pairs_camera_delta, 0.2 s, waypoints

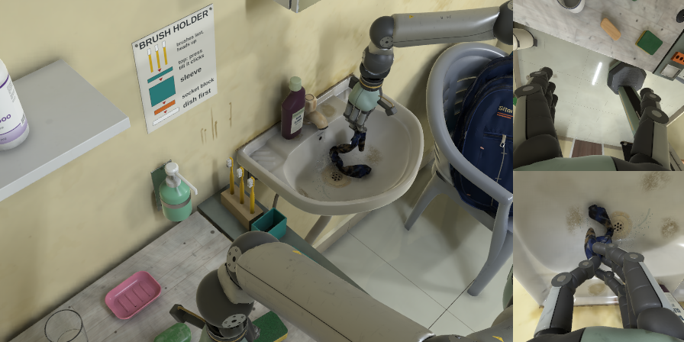R 282 -133 1615, -7 62 78, -71 52 -47, 0, tips 0 -5 144, 23 1 145, 0 11 149, -23 -2 146. L -44 320 944, -1 66 75, 53 -63 57, 126, tips 0 76 145, 23 -74 147, 0 -74 147, -23 -74 147. Base. Camera 1259, 1 -66 -75

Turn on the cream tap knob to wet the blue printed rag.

R: position x=+1 y=+0 z=+0 rotation rx=+0.2 ry=-0.1 rz=+0.2 thumb thumb_x=+0 thumb_y=+3 thumb_z=-2 index index_x=+0 index_y=+0 index_z=+0 middle middle_x=+0 middle_y=-10 middle_z=-4 ring ring_x=+0 ring_y=+0 ring_z=+0 | L: position x=+0 y=+0 z=+0 | base forward=+0 left=+0 turn_left=+0.0
